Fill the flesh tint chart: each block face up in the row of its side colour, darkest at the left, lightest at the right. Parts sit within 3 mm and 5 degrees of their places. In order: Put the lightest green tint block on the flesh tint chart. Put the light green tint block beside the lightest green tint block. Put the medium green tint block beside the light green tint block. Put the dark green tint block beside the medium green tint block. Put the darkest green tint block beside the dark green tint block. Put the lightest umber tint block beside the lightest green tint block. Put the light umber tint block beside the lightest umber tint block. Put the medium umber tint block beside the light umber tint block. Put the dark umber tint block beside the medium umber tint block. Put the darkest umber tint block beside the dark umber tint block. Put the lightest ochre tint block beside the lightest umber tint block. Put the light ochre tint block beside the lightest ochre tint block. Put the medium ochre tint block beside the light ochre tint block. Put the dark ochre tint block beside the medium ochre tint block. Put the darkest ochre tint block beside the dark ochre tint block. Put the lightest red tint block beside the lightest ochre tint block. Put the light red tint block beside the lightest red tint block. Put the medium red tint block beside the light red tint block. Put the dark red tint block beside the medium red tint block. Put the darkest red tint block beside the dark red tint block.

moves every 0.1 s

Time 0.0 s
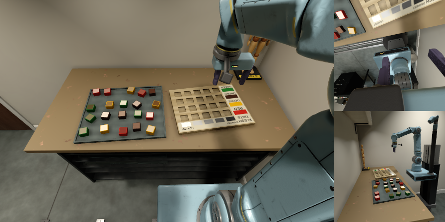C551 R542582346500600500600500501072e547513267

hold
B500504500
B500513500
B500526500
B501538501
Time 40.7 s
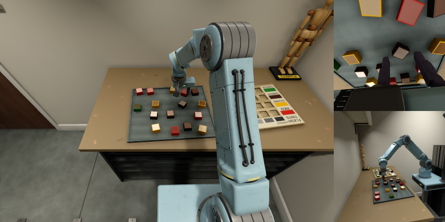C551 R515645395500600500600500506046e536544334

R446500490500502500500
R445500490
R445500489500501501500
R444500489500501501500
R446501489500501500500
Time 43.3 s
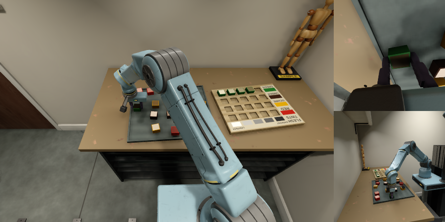C551 R460658386500600500600500501038e502560333

R500500500500500500462
hold
hold
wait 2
R500489500
R502478501
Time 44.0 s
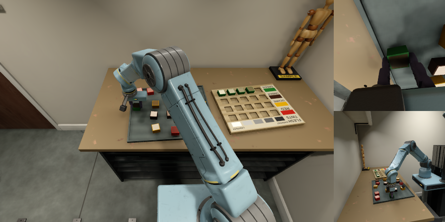C551 R460656385500600500600500501035e502559333

R515473503
R530476506500499500500
R543482508
R550489509500499499500
R553496510500499499500
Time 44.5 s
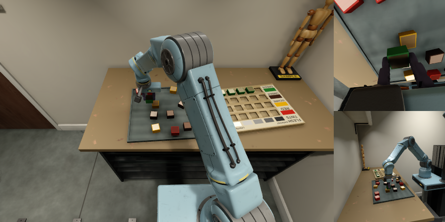C551 R480645389500600500600500502035e514549331

R553498510500499500500
R554499510500499500500
R553499510
R554500510500499499500
R553500511
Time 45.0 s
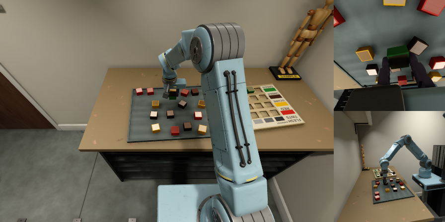C551 R509645394500600500600500504035e530544333

R553499510500499500500
R554499510500498500500
R553499510
R554499510
R554499510500499500500
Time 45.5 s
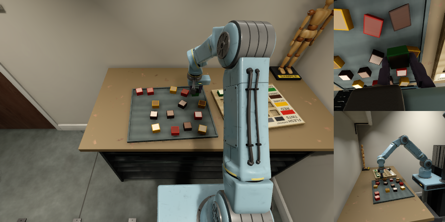C551 R539644400500600500600500506035e546544335

R553499510
R554500511500499499500
R554499510500499499500
R552499510500499500500
R554499510500499500500
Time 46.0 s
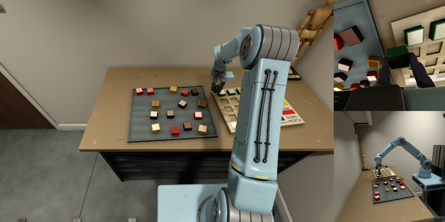C551 R565644404500600500600500508035e561547337

R554499510
R552499510500499500500
R553499510
R553500510500499500500
R553500510
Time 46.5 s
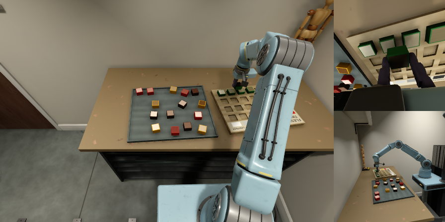C551 R597643410500600499599500510035e576556339

R554500510501499499500
R554500510
R552502510500499500500
R547506509500499500500
R540510507500499500500
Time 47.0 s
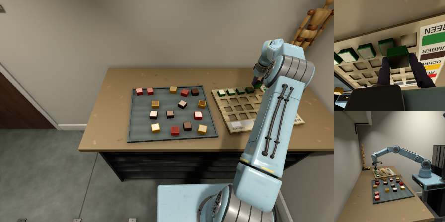C551 R625645415500600500599500512035e590571343

R528512505
R516513504500499500500
R507508502
hold
R500500500
hold
